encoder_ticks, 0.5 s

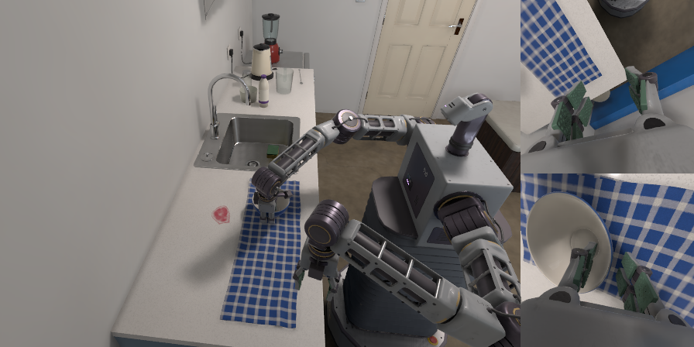R joints 104 -13 -112 45 -72 97 -124, 630 88 970, -2 -30 -95, 3 95 -30, 45. L joints 138 77 -117 103 -75 108 -79, 479 459 1122, -1 0 -100, -97 26 1, 67. Torso joints 282. Camera 566 908 1844, 9 -77 -64, -99 -11 0
3235,1903,774,2563,1232,3154,633,45,3623,2927,721,3224,1191,3278,1148,67,282

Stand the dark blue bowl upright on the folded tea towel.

3264,1905,802,2551,1245,3173,624,45,3623,2927,721,3225,1191,3278,1148,68,282
